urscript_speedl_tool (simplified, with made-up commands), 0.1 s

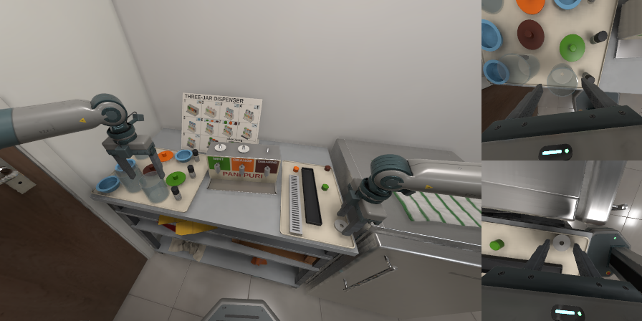R 366 545 273, 0 100 0, -20 0 -98, 60. L -353 448 412, 0 100 0, 100 0 1, 100. Base. Head 2 42. Camera 581, 0 67 74, 100 0 0

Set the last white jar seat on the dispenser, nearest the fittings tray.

right: speedl(in_tool([0.005, 0.000, 0.025, 0.00, 0.00, 0.00]), a=5)
right: rq_move(135)
left: speedl(in_tool([0.000, 0.000, 0.000, 0.00, 0.00, 0.00]), a=5)
left: rq_move(56)
set_base([0.000, 0.000, 0.00])
set_head([0.00, 0.00])
